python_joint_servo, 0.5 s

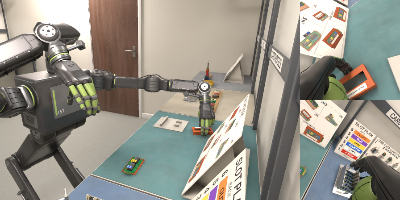R joints 123 48 -77 117 -88 100 -112, 401 -167 307, 0 0 -100, 100 0 0, 96, tips 15 -12 123, 21 106 124, 4 106 125, -13 107 122, -28 104 102. L joints 78 50 -70 35 112 -81 -78, 574 453 18, 0 0 -100, -51 86 0, 69, tips 15 -5 124, 23 -89 126, 6 -89 125, -10 -40 66, -21 -39 60. Torso joints 320. Base. Camera 908 -569 538, -52 79 -33, 84 55 1
right.servo_j([2.147, 0.844, -1.339, 2.036, -1.531, 1.752, -1.951])
right.gripper.move(0.096)
right.move_thumb(0.015, -0.012, 0.123)
right.move_index(0.021, 0.106, 0.124)
right.move_middle(0.004, 0.106, 0.125)
right.move_ring(-0.013, 0.107, 0.122)
right.move_little(-0.028, 0.104, 0.102)
left.servo_j([1.364, 0.867, -1.220, 0.608, 1.963, -1.417, -1.362])
left.gripper.move(0.069)
left.move_thumb(0.015, -0.005, 0.124)
left.move_index(0.023, -0.089, 0.126)
left.move_middle(0.006, -0.089, 0.125)
left.move_ring(-0.010, -0.040, 0.066)
left.move_little(-0.021, -0.039, 0.060)
torso.move(0.320)
base.move(0.000, 0.000, 0.000)

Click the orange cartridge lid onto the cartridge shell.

left.servo_j([1.361, 0.872, -1.219, 0.619, 1.963, -1.409, -1.350])
left.gripper.move(0.060)
left.move_thumb(0.015, -0.011, 0.124)
left.move_index(0.023, -0.085, 0.126)
left.move_middle(0.006, -0.084, 0.125)
left.move_ring(-0.010, -0.040, 0.065)
